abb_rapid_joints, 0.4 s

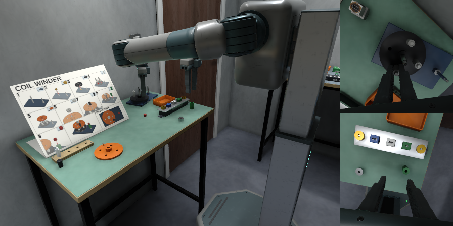R joints 78 17 -86 129 -99 98 -69, 394 -9 125, 0 0 -100, 1 -100 0, 48. L joints 80 15 -91 74 -98 84 -74, 688 42 58, 0 0 -100, 72 -70 0, 12. Torso joints 774. Base. Camera -195 936 514, 55 -71 -43, -80 -60 -3
T_ROB_R: MoveAbsJ [78.0,16.8,-85.7,129.5,-98.9,98.0,-69.1], vmax, fine, tool0;
T_ROB_R: g_MoveTo 48.2;
T_ROB_L: MoveAbsJ [80.3,14.6,-90.7,74.1,-98.5,84.2,-74.1], vmax, fine, tool0;
T_ROB_L: g_MoveTo 12.2;
Set_torso [773.8];
Set_base [0.0,0.0,0.0];

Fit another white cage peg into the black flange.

T_ROB_L: MoveAbsJ [80.2,14.5,-90.8,74.2,-98.5,84.2,-74.0], vmax, fine, tool0;
T_ROB_L: g_MoveTo 25.3;
